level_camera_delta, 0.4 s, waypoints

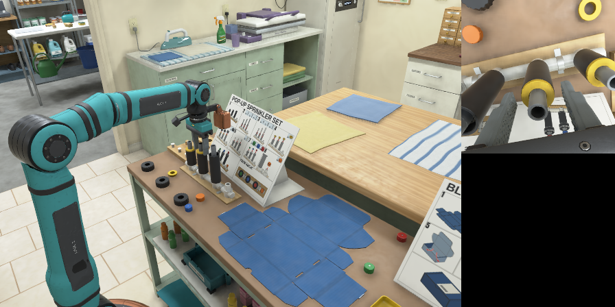R -142 655 1205, 0 100 0, -61 0 79, 54. Base. Camera 793, -2 49 87, 100 4 0

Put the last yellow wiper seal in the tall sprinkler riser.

R497460501500499500500 B500500500
